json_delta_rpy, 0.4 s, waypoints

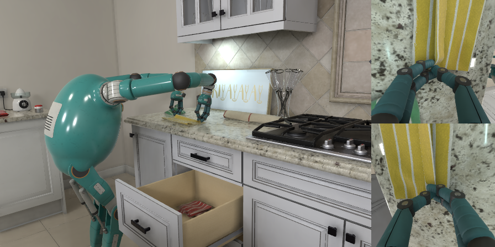R 521 -335 938, -25 13 -96, 97 -4 -25, 0, tips 0 -2 144, 12 -5 144, -12 5 147. L 530 -74 941, -24 -15 -96, -97 3 24, 0, tips 0 4 144, 12 -5 147, -12 3 143. Base. Camera -569 -1666 1242, 58 79 -19, 80 -60 -3

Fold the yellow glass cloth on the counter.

{"right": {"position": {"x": 3.0, "y": -0.1, "z": 0.3}, "rotation": {"roll": 0.0, "pitch": -0.1, "yaw": 0.0}, "thumb": {"thumb_x": 0.0, "thumb_y": 16.0, "thumb_z": -11.5}, "index": {"index_x": 0.0, "index_y": -7.5, "index_z": -5.5}, "middle": {"middle_x": 0.0, "middle_y": -16.5, "middle_z": -9.5}}, "left": {"position": {"x": 3.7, "y": 0.6, "z": 0.7}, "rotation": {"roll": 0.0, "pitch": -0.1, "yaw": 0.0}, "thumb": {"thumb_x": 0.0, "thumb_y": -17.0, "thumb_z": -11.0}, "index": {"index_x": 0.0, "index_y": 16.5, "index_z": -9.5}, "middle": {"middle_x": 0.0, "middle_y": 6.0, "middle_z": -4.0}}, "base": {"forward": -0.1, "left": -0.1, "turn_left": 0.0}}
